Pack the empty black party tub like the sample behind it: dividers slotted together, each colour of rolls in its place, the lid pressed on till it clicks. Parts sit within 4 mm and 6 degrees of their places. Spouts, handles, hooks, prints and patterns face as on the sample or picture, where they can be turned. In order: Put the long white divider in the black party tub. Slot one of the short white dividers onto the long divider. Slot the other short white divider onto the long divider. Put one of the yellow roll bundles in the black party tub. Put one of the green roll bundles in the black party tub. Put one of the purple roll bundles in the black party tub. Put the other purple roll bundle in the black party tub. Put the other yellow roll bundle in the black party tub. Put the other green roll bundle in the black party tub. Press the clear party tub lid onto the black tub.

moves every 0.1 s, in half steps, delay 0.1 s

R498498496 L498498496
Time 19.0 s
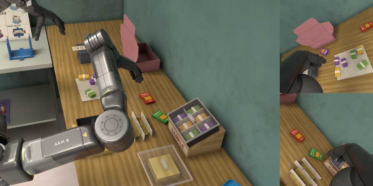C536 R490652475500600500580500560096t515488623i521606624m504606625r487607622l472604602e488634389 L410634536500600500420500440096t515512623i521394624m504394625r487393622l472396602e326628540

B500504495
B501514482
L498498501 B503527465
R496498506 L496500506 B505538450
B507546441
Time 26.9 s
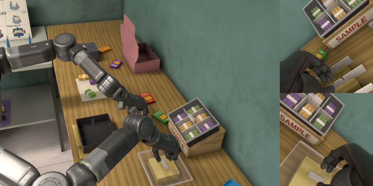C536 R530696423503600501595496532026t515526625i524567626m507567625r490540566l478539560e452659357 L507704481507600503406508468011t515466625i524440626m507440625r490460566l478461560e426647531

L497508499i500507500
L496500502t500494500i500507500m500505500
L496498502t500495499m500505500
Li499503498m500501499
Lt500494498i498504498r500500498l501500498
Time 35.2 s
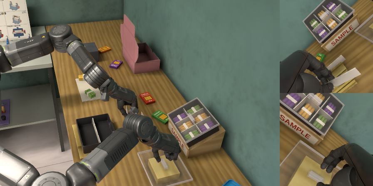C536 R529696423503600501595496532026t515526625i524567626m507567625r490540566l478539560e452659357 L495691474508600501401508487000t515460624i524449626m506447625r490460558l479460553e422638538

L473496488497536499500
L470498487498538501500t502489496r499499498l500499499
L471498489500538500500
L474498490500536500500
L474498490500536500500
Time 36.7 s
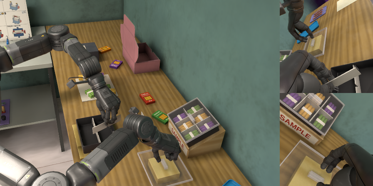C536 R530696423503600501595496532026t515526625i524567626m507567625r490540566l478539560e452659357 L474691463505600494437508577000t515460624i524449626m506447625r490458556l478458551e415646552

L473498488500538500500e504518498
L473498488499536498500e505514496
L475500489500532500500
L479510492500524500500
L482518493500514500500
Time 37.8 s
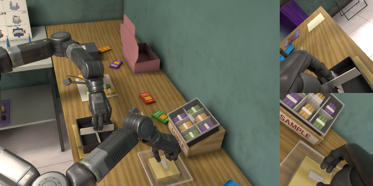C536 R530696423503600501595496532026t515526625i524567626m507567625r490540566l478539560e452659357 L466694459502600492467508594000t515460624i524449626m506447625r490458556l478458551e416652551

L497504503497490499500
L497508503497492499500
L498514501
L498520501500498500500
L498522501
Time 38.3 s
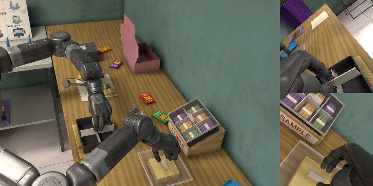C536 R530696423503600501595496532026t515526625i524567626m507567625r490540566l478539560e452659357 L467697459503599490462510592000t515460624i524449626m506447625r490458556l478458551e416654553

L496518502
L496512502
hold
hold
hold
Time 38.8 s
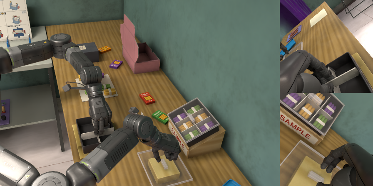C536 R530696423503600501595496532026t515526625i524567626m507567625r490540566l478539560e452659357 L467700460503599490461510592000t515460624i524449626m506447625r490458556l478458551e416655553

Lt501494499i499503499m500502499
L498498501t500499500i500501500m500501500
Lt500501500i500499500m500499500
L498496501t500501500i500498500m500498500
L498492501503502501500t500502500i500497500m500497500
L497488499507504501500t500503500i500497500m500497500
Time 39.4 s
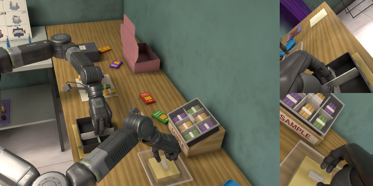C536 R530696423503600501595496532026t515526625i524567626m507567625r490540566l478539560e452659357 L467700460503600491461510592001t515462625i524447626m507445625r490458556l478458551e416655552

L497488499510504502500i500497500m500497500r500500501
L497488499511504504500t500501500i500496500r500502503l500502504
L497488499511506504500r500501506l500501503
L497488499511506504500r500501504l501502504
L497488499510504502500l501502503
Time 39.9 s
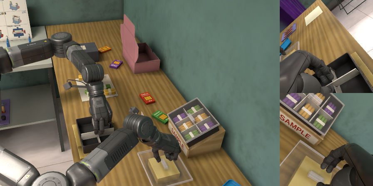C536 R530696423503600501595496532026t515526625i524567626m507567625r490540566l478539560e452659357 L467697459499600500465500594008t514465625i524442626m507442625r490460560l478460554e419651548

L497490499509504500500t501496500i500504500m500503500r500500505l501501505
L497492499t500494500i500506500m500505500
L498492501t500494500i499507500m500505500
Lt500495500i499505499m500505500
L497500503t501495498i499504498m500503499l500500499e501494497
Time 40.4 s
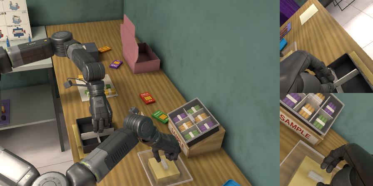C536 R530696423503600501595496532026t515526625i524567626m507567625r490540566l478539560e452659357 L467696459499600505468495594000t515459625i524447626m507447625r490460566l479461560e420649546

L496510502t501490497i499505498m499504498r500500497l500500498
L498518501t501492497l501500497
L498524501t500496499i499503499m500502499r500500497
L498524501501500502500t501495498i499504499r500500497l501499497
L496524502t501493498m500503499
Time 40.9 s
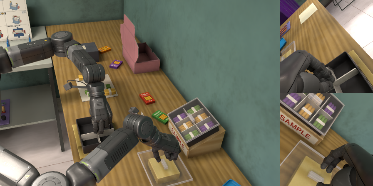C536 R530696423503600501595496532026t515526625i524567626m507567625r490540566l478539560e452659357 L467699459499600505468495594000t515457624i524449625m506448625r490460563l479461557e420650546

L499522503500500500500r500499498
L504504505l500499499
L510494509r500499499
L517498508i499504498
L517506508
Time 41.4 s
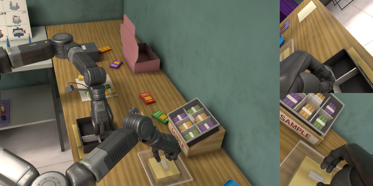C536 R530696423503600501595496532026t515526625i524567626m507567625r490540566l478539560e452659357 L468701460498600505467495594000t515457624i524449626m506448625r490459560l479459554e420652545

L511514506
L504522505t501491497i499504499m500504498
L502522504t501489496i498504499m499505498r500499498l500500499
L501522506t501490496m499504498l500499498
Lt502491497i499502499r500499498
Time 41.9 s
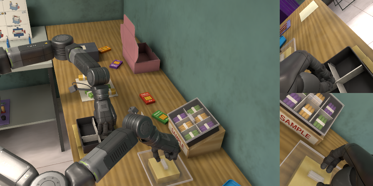C536 R529695423504600501595496532026t515526625i524567626m507567625r490540566l478539560e452659357 L470702460498600504468496595000t514457624i523453625m506449625r490458559l478459554e421653545

Lt502490497
L501520508t502489496m500504498
L501506508i499502499r500500499l500500499
L499494507t502489496
L485490500t502489496e497484503
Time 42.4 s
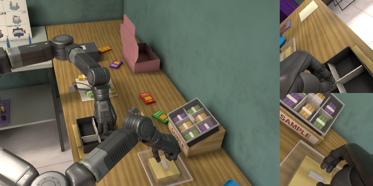C536 R530696423503600501595496532026t515526625i524567626m507567625r490540566l478539560e452659357 L471701460498600504468495594000t514457624i524451625m506449625r490457557l478458552e421653545

L468488492t502489496
L458490488r499499499
L457496486
L462500488
L470502491
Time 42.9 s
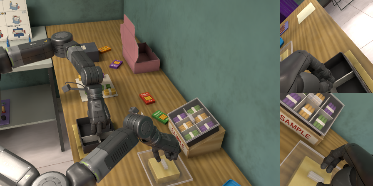C536 R529695423504600501595496532026t515526625i524567626m507567625r490540566l478539560e452659357 L462700458498600505468495594000t514456624i524450625m506449625r490457556l478458551e419650547

L481506496
L490514498
L496518500t502492498i499503499m500503499r500500499l500499499
L496518502t501494498m500502499r500501501l501500500
L497518503t502493498r500501502l501501502
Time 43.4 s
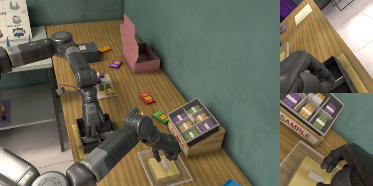C536 R529695423503600501595496532026t515526625i524567626m507567625r490540566l478539560e452659357 L459702457499600504467495594000t514456624i524450625m506449625r490457556l478458551e419651547

Lm500503498
Lr500500502
hold
L496514502l501500501
L496496502e501490497
L499474503501498502500r500501501
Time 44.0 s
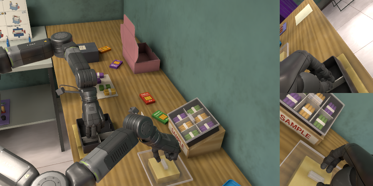C536 R529696423503600501595496532026t515526625i524567626m507567625r490540566l478539560e452659357 L459702457499600504467495594000t514456624i524450626m506448625r490458559l479459554e419650547

L507450506500492500500t501497499i500501499m500501499r500501501l501500501
L516436512499484498500t501505500i500495500m500496500r500501504l501501504
L528456518498474496500t501509500i501491501m500493500r500501505l500501504
L536484521498468496500t500509500i501491501m500493500r500501505
L541502523498464496500i500495500l500500502e496484502
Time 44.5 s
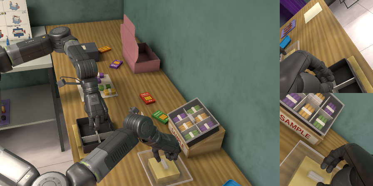C536 R529695423504600501595496532026t515526625i524567626m507567625r490540566l478539560e452659357 L464692459499600504454496589004t515462624i524443626m506443625r490459564l479460558e418644548

L543502523498464496500
L543502523498464496500t500501500l500501501
L541500523498464496500
L541502523498464496500
L541502523498462496500
